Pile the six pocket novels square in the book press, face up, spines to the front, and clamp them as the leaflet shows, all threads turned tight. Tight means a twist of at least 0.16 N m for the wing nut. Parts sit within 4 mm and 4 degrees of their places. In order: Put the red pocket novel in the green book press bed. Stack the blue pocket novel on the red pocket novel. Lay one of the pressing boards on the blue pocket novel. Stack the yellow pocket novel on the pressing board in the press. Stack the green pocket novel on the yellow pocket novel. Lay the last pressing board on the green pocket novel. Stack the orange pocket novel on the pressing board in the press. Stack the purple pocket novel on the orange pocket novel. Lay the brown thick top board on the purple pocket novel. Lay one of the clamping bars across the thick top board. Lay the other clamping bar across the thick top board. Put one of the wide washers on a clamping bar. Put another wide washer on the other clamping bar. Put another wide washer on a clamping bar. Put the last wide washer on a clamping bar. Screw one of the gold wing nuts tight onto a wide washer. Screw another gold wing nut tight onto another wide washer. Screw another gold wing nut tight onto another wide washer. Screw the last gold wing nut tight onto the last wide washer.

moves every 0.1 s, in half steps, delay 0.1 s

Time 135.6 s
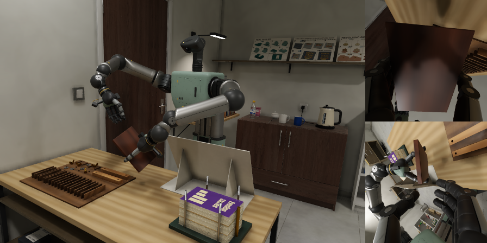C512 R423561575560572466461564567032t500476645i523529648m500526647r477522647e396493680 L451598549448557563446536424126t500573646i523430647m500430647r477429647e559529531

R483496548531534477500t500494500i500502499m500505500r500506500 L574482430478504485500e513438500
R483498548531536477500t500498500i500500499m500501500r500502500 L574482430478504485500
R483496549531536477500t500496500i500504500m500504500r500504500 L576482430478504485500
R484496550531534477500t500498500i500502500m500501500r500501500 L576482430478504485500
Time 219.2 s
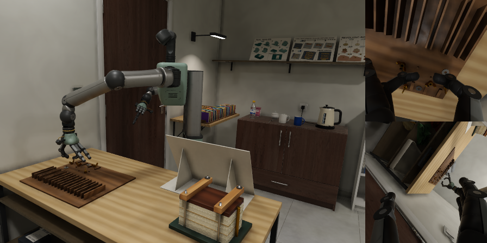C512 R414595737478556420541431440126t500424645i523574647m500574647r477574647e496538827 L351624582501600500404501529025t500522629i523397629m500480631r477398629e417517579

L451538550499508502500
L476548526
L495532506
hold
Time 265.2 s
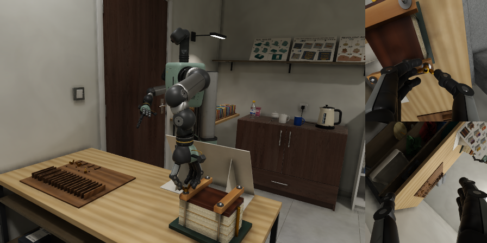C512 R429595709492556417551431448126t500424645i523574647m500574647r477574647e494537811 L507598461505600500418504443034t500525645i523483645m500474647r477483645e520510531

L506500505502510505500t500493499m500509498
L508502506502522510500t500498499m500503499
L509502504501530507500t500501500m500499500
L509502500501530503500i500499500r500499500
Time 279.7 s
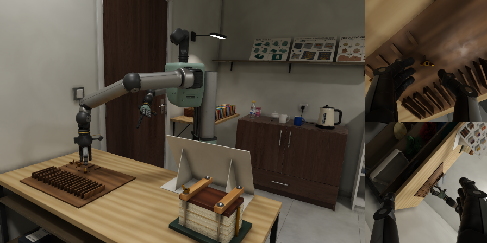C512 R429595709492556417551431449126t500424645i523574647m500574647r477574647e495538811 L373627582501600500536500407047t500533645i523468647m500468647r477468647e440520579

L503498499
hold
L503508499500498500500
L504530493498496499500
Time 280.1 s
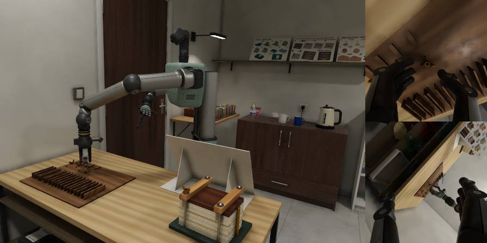C512 R429595709492556417551431449126t500424645i523574647m500574647r477574647e495538811 L373627581500600500536500407047t500533645i523468647m500468647r477468647e440520579

L502544492498494499500t500499500i500501500m500501500r500501500
L502540496
L504524497499500502500
hold
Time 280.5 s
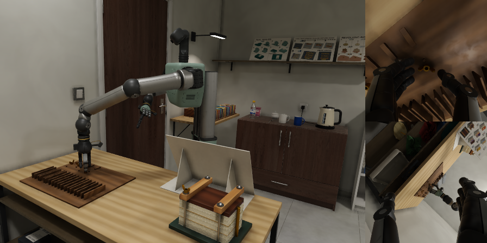C512 R429595709492556417551431449126t500424645i523574647m500574647r477574647e494538811 L373635580501600500539499408047t500533645i523468647m500469647r477468647e439527583

hold
L503498499
Lt500497500i500504500m500504500r500504500
Lt500495500i500506500m500505500r500505500
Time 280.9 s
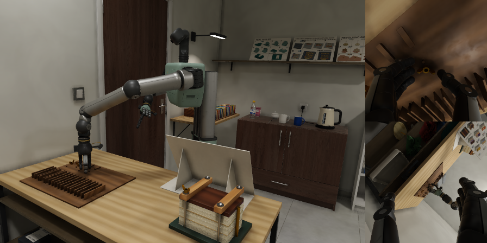C512 R429595709492556417551431449126t500424645i523574647m500574647r477574647e495538811 L373636580500600499539499408046t500533645i523469647m500469647r477469647e439528583

Lt500495500m500505500r500505500
Lt500495500i500506500m500506500r500506500
Lt500495500i500506500m500505500r500506500
Lt500498500i500501500m500501500r500501500
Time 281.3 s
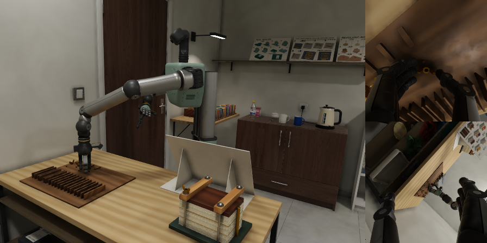C512 R429595709492556417551431449126t500424645i523574647m500574647r477574647e494538811 L373636580500600499538499408037t500529645i523474647m500474647r477474647e439528583

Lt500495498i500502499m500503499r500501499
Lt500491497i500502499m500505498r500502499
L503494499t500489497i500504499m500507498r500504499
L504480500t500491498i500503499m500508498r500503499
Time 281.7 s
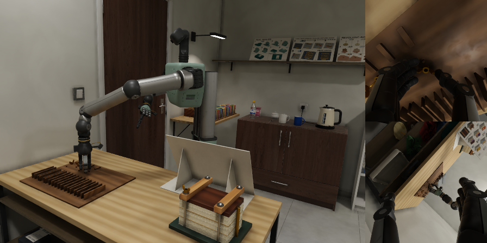C512 R429595709492556417551431449126t500424645i523574647m500574647r477574647e494538811 L373636580500600499538499408035t500526645i523478646m500473647r477477646e439528583

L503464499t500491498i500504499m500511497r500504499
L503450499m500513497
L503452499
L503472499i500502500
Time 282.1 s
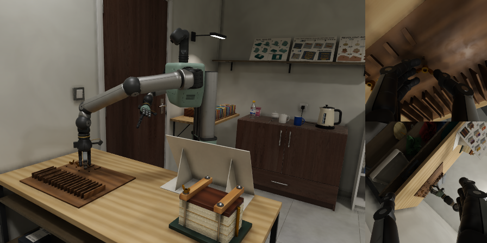C512 R429595709492556417551431449126t500424645i523574647m500574647r477574647e495538811 L373630580500600499538499408034t500524644i523481645m500472647r477481645e440523579

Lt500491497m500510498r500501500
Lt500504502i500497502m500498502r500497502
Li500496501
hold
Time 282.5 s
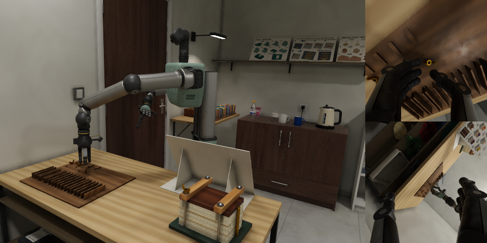C512 R429595709492556417551431449126t500424645i523574647m500574647r477574647e494538811 L373626580500600499538499408016t500517642i523483646m500483645r477481645e440521578

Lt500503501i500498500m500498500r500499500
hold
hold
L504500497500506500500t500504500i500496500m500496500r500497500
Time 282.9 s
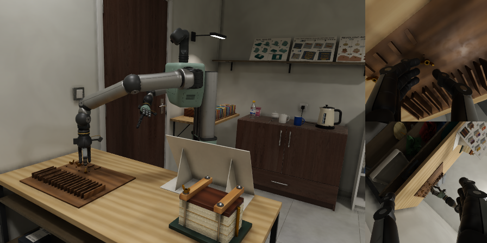C512 R429595709492556417551431449126t500424645i523574647m500574647r477574647e495538811 L373626580500600499538499408025t500522645i523479646m500479647r477479647e440521578

L507504495502516501500t500507500i500493500m500493500r500493500
L507504495502516501500t500510500i500490500m500490500r500490500
Lt500509500i500492500r500491500
hold
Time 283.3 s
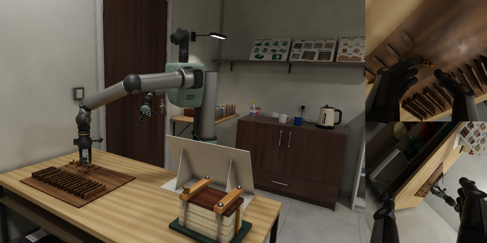C512 R429595709492556417551431449126t500424645i523574647m500574647r477574647e495538811 L373627580500600500531500405036t500527645i523474646m500474647r477474647e440520577

Li500497500m500497500
hold
hold
hold
L506500496
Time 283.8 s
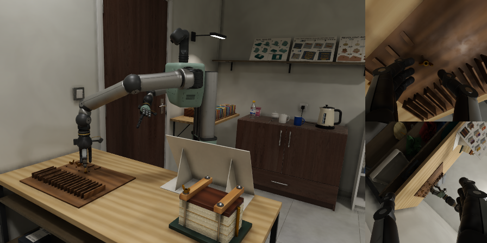C512 R429595709492556417551431449126t500424645i523574647m500574647r477574647e495538811 L373627580500600500530500405048t500533645i523468647m500468647r477468647e440520578

hold
hold
hold
L500522500
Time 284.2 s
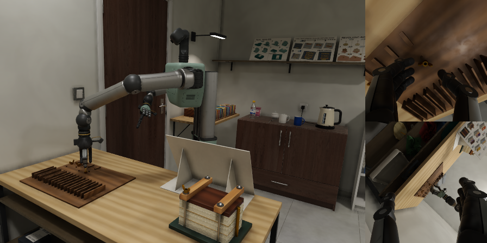C512 R429595709492556417551431449126t500424645i523574647m500574647r477574647e495538811 L374628579500600500530500405048t500533645i523468647m500468647r477468647e441520577

L500542500500498500500
L502544501t500499500i500501500m500501500r500501500
L501530498
L503516499
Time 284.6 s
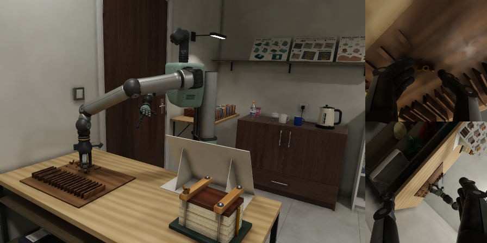C512 R429595709492556417551431449126t500424645i523574647m500574647r477574647e494538811 L373635580500600500531500405048t500533645i523468647m500468647r477468647e439526581

hold
L504498500
Lt500498500i500502500m500502500r500502500
Lt500495500i500505500m500505500r500505500
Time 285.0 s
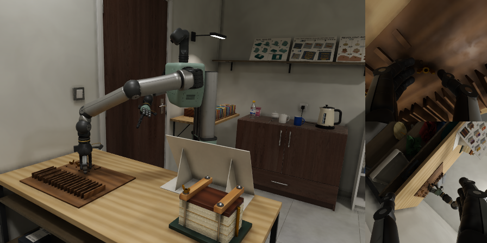C512 R429595709492556417551431449126t500424645i523574647m500574647r477574647e495538811 L373637580500600500531500405046t500533645i523469647m500469647r477469647e439528582

Li500508500m500508500r500505500
Lt500495500i500505500m500505500r500505500
Lt500495500i500505500m500505500r500505500
Lt500499500i500504500m500500499r500505500
Lt500498500i500501500m500502500r500501500
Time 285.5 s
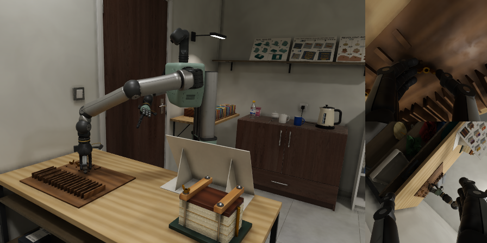C512 R429595709492556417551431449126t500424645i523574647m500574647r477574647e495538811 L373637580500600500531500405037t500528645i523475646m500474647r477475647e439528582

Lt500494498i500502499m500504499r500501499
Lt500490497i500503499m500507499r500502499
Lt500489497m500507498r500503499
L503496499i500504499m500509498r500504499
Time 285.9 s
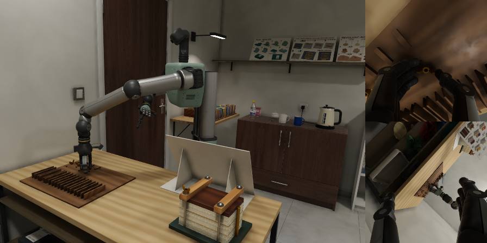C512 R429595709492556417551431449126t500424645i523574647m500574647r477574647e494538811 L373637580500600500531500405035t500526645i523478646m500474647r477477646e439528582

L503486499m500511498
L503472499
L503454499m500513497r500502500
L503446499t500492498i500501500
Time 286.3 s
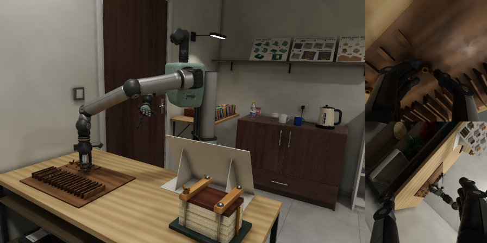C512 R429595709492556417551431449126t500424645i523574647m500574647r477574647e494538811 L373634580500600500531500405034t500524644i523482645m500472647r477481645e440526580

L504464500
hold
L503498499
hold
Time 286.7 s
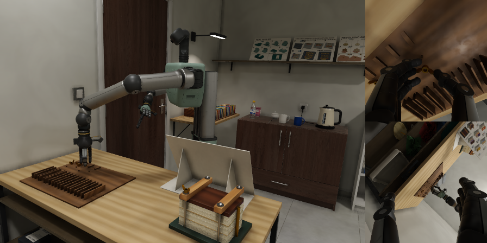C512 R429595709492556417551431449126t500424645i523574647m500574647r477574647e495538811 L373627580500600500531500405034t500524644i523482645m500472647r477482645e440520577

L503498499 B500500501
B496500510
B490499527
B483497545
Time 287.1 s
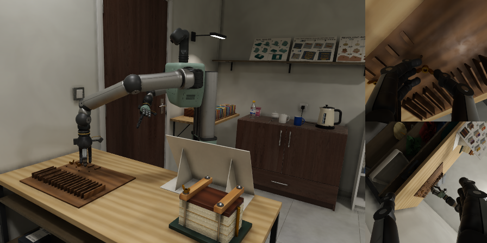C512 R429595708493556417551431449126t500424645i523574647m500574647r477574647e494538811 L374627578500600500532500405034t500524644i523483645m500472647r477482645e442520577

L508494497502500501500 B479496556
L506496501 B477497560
B479497557
B482497547
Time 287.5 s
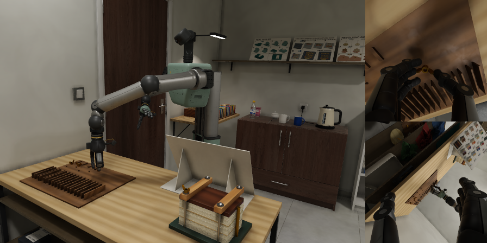C512 R434595699506556417559431458126t500424645i523574647m500574647r477574647e481537811 L400626562500600500546500411034t500524644i523483645m500472647r477482645e466520571

B488498531
B496500513
hold
L501500498
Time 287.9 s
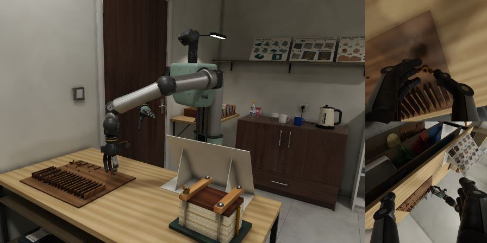C512 R437595694514556418562431464126t500424645i523574647m500574647r477574647e472538809 L417626554500600500555501416034t500524644i523483645m500472647r477482645e482521570

hold
hold
hold
hold
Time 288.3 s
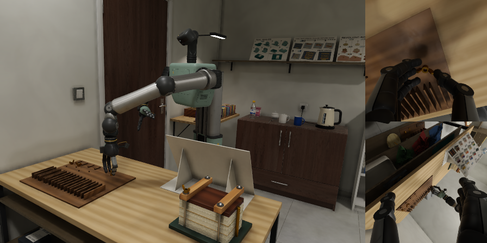C512 R436595693514556418562431464126t500424645i523574647m500574647r477574647e473538809 L416627554500600501555500416034t500524644i523483645m500472647r477482645e482521569

Li500501500m500514496r500501500
hold
hold
L530488488500482500500
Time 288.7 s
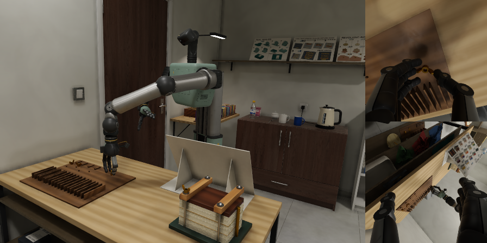C512 R436595693514556418562431464126t500424645i523574647m500574647r477574647e473538809 L416627554500600501555500416034t500524644i523483645m500473647r477483645e481521569

L560476473500464500500
L582466460499450502500
L594464457500442500500
L598462454500438500500
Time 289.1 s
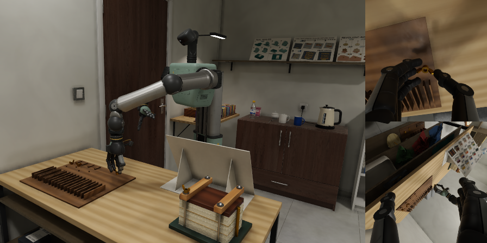C512 R436595693514556418562431464126t500424645i523574647m500574647r477574647e473538809 L426622549500600500573500431034t500524644i523483645m500473647r477483645e492517559

L597462456500438500500
L595464455500438500500e592482458
L598464454500436500500e594482466
L598464454500436500500e594484472
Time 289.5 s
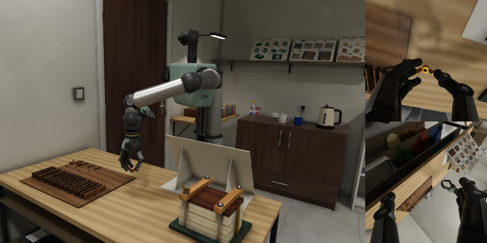C512 R436595693514556418562431464126t500424645i523574647m500574647r477574647e473538809 L447615538500600500596500472034t500524644i523483645m500473647r477483645e514513547

L598466454501438498500e588482479
L598466454500438500500e583476489
L600468455500436500500
L597468456500436500500
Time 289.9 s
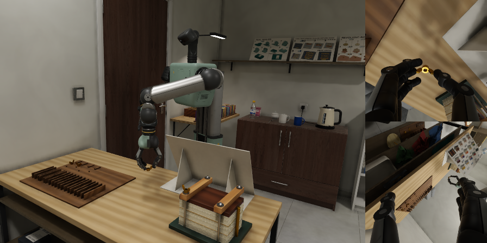C512 R436595693514556418562431464126t500424645i523574647m500574647r477574647e472537809 L468607527500600500598500519034t500524644i523483645m500473647r477483645e535509542

L597468456501438498500e577486502
L595468455500438500500e573484506
L595468455500438500500e575492510
L600470455498436499500
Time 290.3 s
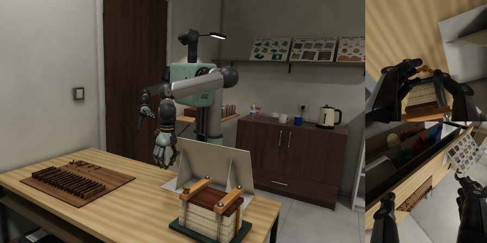C512 R436595693514556418562431464126t500424645i523574647m500574647r477574647e472537809 L488600517499600500578501563034t500524644i523483645m500473647r477483645e554506542

L597470456497436501500
L598472454497436501500
L595474455497438501500
L586476460498444499500e543498517
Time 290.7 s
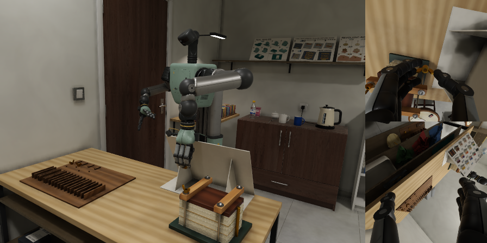C512 R437595693514556418562431464126t500424645i523574647m500574647r477574647e472538809 L510594506499600499539502592034t500524644i523483645m500473647r477483645e570508546

L579478465498448499500e537488516
Re497494501 L568484471497454501500e530488512
L556500476497462501500
L542506483498474499500
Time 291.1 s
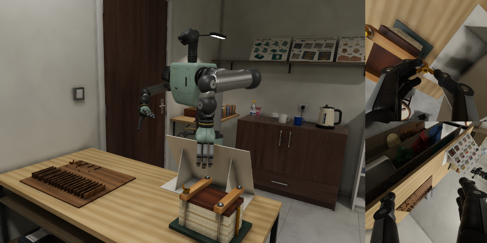C512 R436595693514556418562431464126t500424645i523574647m500574647r477574647e472537809 L527590498499600497500503600034t500524644i523483645m500473647r477483645e579507549

L521504493498488499500
hold
hold
hold
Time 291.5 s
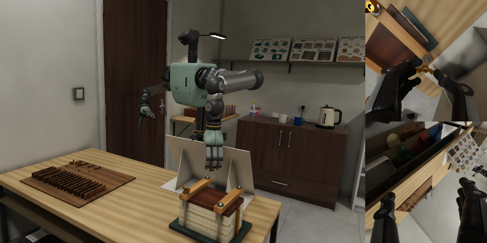C512 R437595693514556418562431464126t500424645i523574647m500574647r477574647e472537809 L533591495499600496488503599034t500524644i523483645m500473647r477483645e582508550

hold
hold
L501498503
L500498504
hold
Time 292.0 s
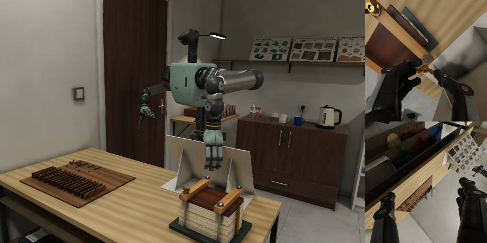C512 R437595693514556418562431464126t500424645i523574647m500574647r477574647e472537809 L532591495499600496488504599034t500524644i523483645m500473647r477483645e582508550

hold
L489506499503500499500
L481516497505500498500
L486520497504500497500
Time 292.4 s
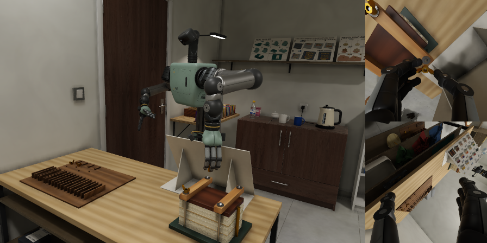C512 R437595693514556418562431464126t500424645i523574647m500574647r477574647e472537809 L531593495499600498488502599034t500524644i523483645m500473647r477483645e580508549

L494520499
L499516502500500500500
L503510504500502500500
L503504504500516500500
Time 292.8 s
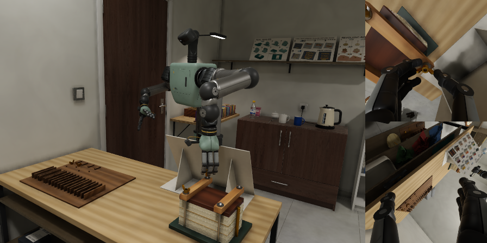C512 R436595693514556418562431464126t500424645i523574647m500574647r477574647e472537809 L529597494501600499488501599034t500524644i523483645m500473647r477483645e576507547

L501500503500534500500
L500498500502562501500
L500498500502588501500
L500498500501602503500
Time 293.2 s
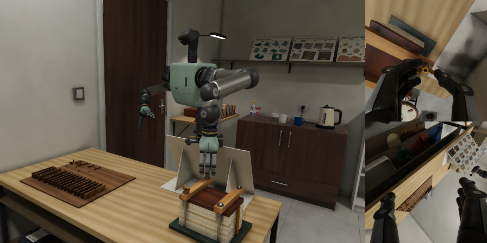C512 R437595693514556418562431464126t500424645i523574647m500574647r477574647e472537809 L530598494500600499523500597034t500525645i523483645m500474647r477483645e576507547

L500498500501606503500
L500496500502608501500
L500498500500604500500
L499498502500588500500
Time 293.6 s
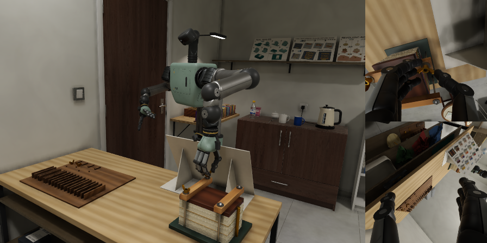C512 R437595693514556418562431464126t500424645i523574647m500574647r477574647e472537809 L530598494499600500586501552034t500525645i523484645m500474647r477483645e576507548

L499498502502570501500
L499498502502540501500
L499498502500514500500
hold
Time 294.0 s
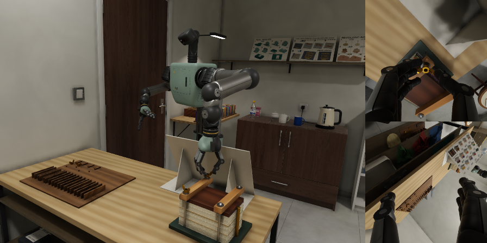C512 R437595693514556418562431464126t500424645i523574647m500574647r477574647e472537809 L530598494499600500599501512034t500526645i523484645m500474647r477483645e576507547

hold
L496498503499510497500t500495499m500506498
L494498504499522497500t500499500m500501500
L496500505501530498500t500501500i500499500m500499500r500499500
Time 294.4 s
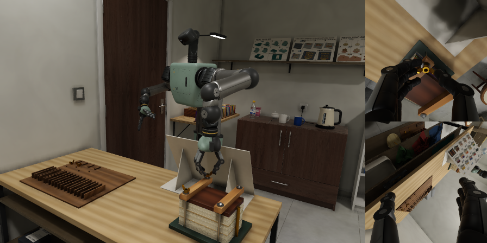C512 R437595693514556418562431464126t500424645i523574647m500574647r477574647e472537809 L529598494500600500600500506035t500527645i523484645m500474646r477483645e576507547

L499500502500532500500
L495502488500522500500t500500499i500498500m500498500r500498500
L485504477i500498500m500498500r500498500
L468502478t500504499i500494500m500495500r500494500
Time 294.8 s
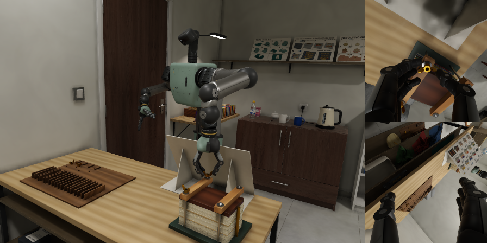C512 R437595693514556418562431464126t500424645i523574647m500574647r477574647e472537809 L528598492500600500599500487038t500528645i523482645m500473647r477482645e574507547

L457500488t500504500i500490501m500496500r500491501
L455498505t500503500m500498500r500491501
L461496521t500500501i500494501m500501500
L475496537499498502500i500497501m500502500e505492503
